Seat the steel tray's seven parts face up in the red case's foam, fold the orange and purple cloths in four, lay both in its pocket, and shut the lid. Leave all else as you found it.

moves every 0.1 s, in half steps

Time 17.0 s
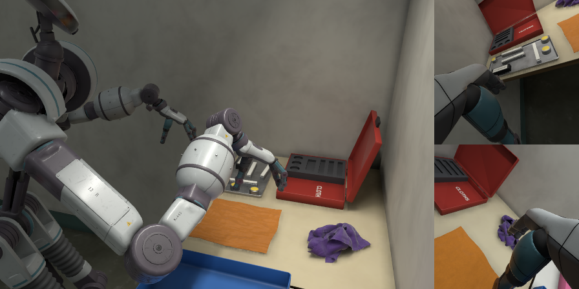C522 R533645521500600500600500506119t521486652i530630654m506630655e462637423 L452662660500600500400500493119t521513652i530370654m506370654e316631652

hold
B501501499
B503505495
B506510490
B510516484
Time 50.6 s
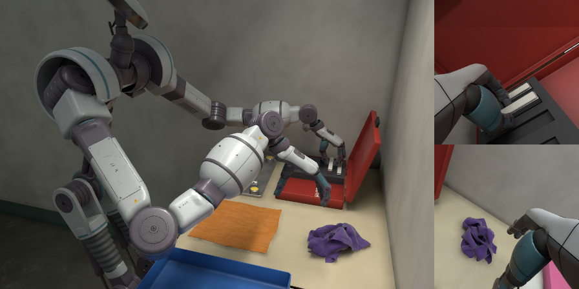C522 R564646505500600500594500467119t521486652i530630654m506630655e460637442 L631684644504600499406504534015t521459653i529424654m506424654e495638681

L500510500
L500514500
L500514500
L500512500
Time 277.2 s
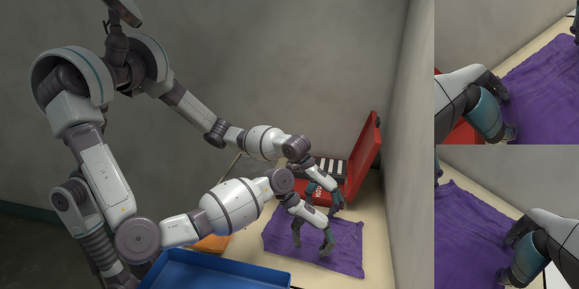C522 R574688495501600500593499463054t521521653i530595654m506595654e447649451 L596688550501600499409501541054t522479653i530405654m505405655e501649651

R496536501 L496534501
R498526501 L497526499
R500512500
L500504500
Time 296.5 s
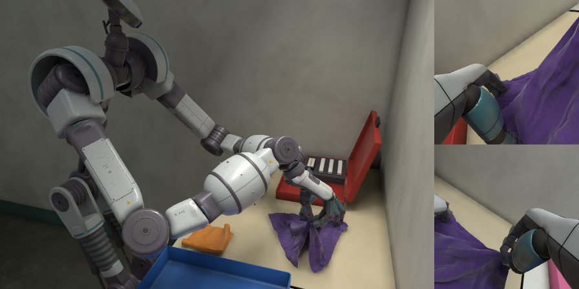C522 R574662495499600499594501466000t522554651i531570654m506567653e454642448 L593694542501600500406501533100t521502653i530383655m506379654e498654642

L508506500t500502500i500498500m500496500
L508506500t500504500i500495500m500494500
L506504498t500507499i500494500m500492500
L504504499t500507499
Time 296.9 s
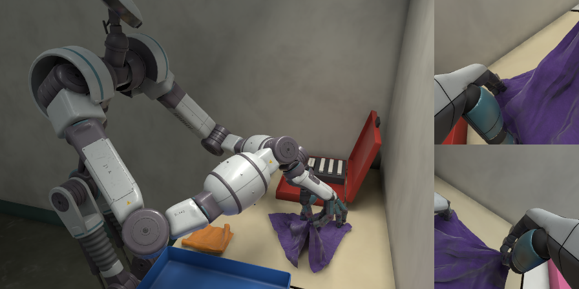C522 R574662495499600499594501466000t522554651i531570654m506567653e454642448 L594694542501600500406501533112t521507653i530377655m506373654e499654642

hold
Lt500501500
Lt500499501m500500501
Lm501502501
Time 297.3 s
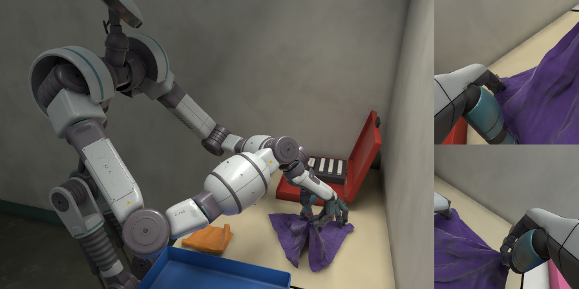C522 R574662495499600499594501466000t522554651i531570654m506567653e454642448 L594694542501600500406501533119t521511652i530374655m505368654e499654642

Lm501503501
Lm501504500
Lt500498500i500502500m500504500
L500502500m500505500
L498498501t500496501m500501500
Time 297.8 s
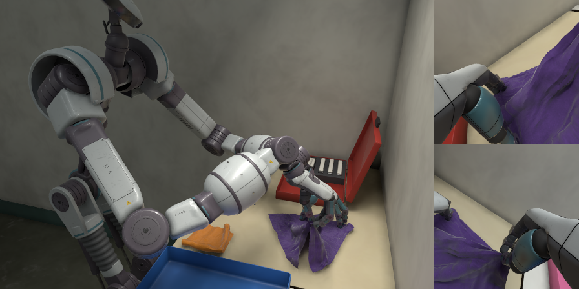C522 R574662495499600499594501466000t522554651i531570654m506567653e454642448 L595694542501600500406501533115t521509653i530376655m506372654e499654641

L498494501499498503500t500489502i499506501m500504500
L500488500t500500501i500499500
L500484500
L500482500501500502500t500502499i500501499m500502500
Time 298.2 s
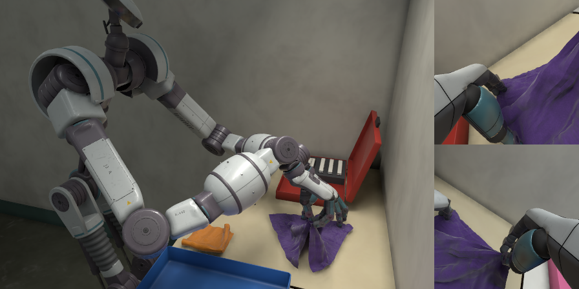C522 R574662495499600499594501466000t522554651i531570654m506567653e454642448 L594692542500600500405500532109t521506654i530377655m506375654e499654641

L498482501t500495500i500507500m500505501
L498480501501500502500t500491500i500510500m500508500
L496480501t500491500i500505500m500511500
L494480502t500497500i500504500m500504500
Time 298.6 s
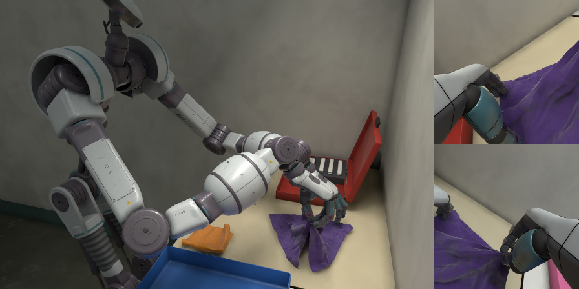C522 R574662495499600499594501466000t522554651i531570654m506567653e454642448 L594688542499600500405499532093t522498654i530386655m506383654e501653642

L490480503t500497500i500503500m500504500
L489484505t500495500i500506500m500506500
L487486506t500491500i500509500m500510500
L485492505t500490500i500510500m499511500
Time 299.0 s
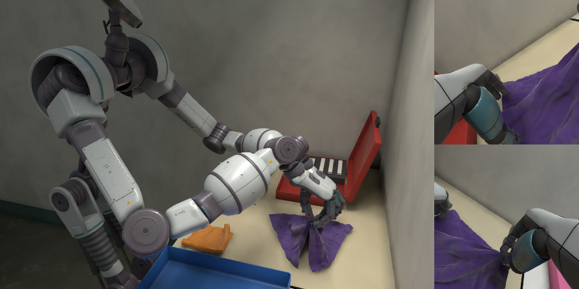C522 R574662495499600500594501466000t522554651i531570654m506567653e454642448 L592685543499600500405499532081t522493654i530392655m506391654e500652643

L483500505t500499500i500501500m499501500
L481506506t500494500i500504500m500502500
L483508505t500501500i500502500m500502500
L487510504t500498500m500505500
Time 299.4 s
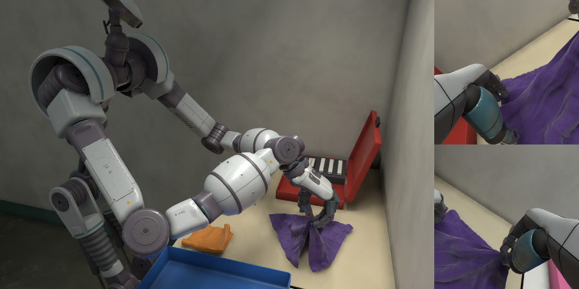C522 R574662495499600500594501466000t522554651i531570654m506567653e454642448 L588685544499600500405499532070t522487654i530398655m506396655e498653645

L494512502t500499500i500502500m500501500
L498516501t500491499i500506499m500502499
L500516500t500499500i500501500m500501500
L498520501t500497500i500502500m500503500
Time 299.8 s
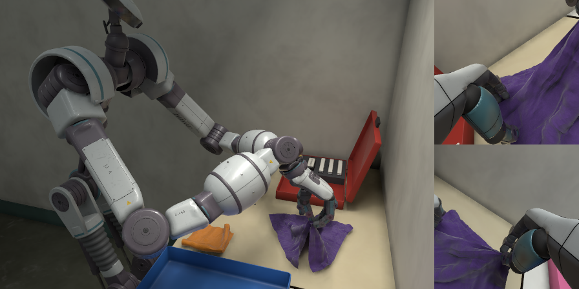C522 R574662495499600499594501466000t522554651i531570654m506567653e454642448 L587688544499600500405499532062t522482653i530402654m506399654e497654646

L498520501t500503500i500497500m500500501
L498522501i500498500
L500518500m500499500
L500514500t500501500
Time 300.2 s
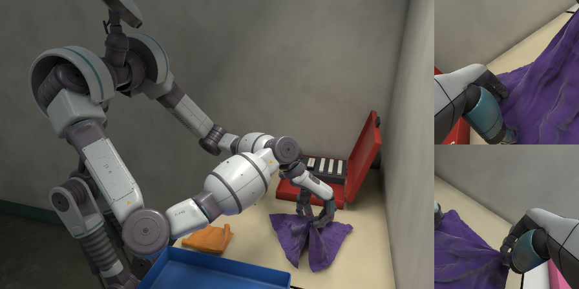C522 R574662495499600499594501466000t522554651i531570654m506567653e454642448 L587692545499600500405499532065t522485653i530399654m506399655e496655646

L499508498
L499504498
L500502500
hold
hold
